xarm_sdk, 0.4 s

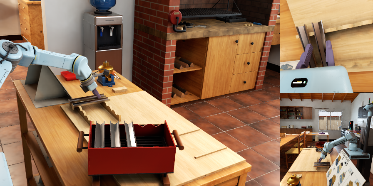R 632 445 82, 50 0 -86, 0 -100 0, 38. Base. Camera 123 -796 657, 47 79 -38, 87 -50 4
arm.set_servo_cartesian([632.4, 445.3, 82.3, -180.0, -30.2, 0.1])
arm.set_gripper_position(452)
base.move(0.0, 0.0, 0.0)

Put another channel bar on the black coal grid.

arm.set_servo_cartesian([633.1, 448.4, 53.2, -179.7, -29.8, 0.0])
